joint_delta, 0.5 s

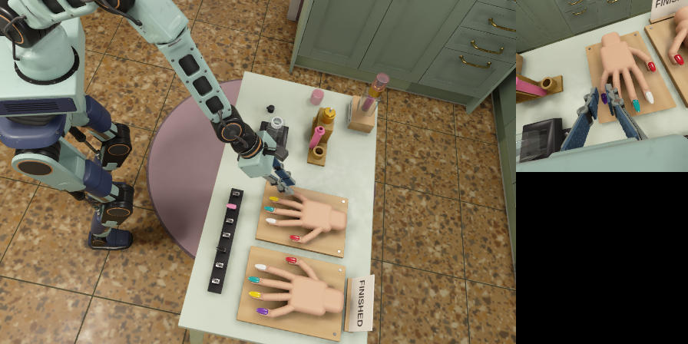R joints 38 46 4 102 -48 -9 -145, 607 -340 59, 60 -21 -77, -34 -94 0, 18. Torso joints 402. Camera 319 -789 1021, 20 45 -87, 98 -16 13

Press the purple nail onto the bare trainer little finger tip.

R481520475494515480496482
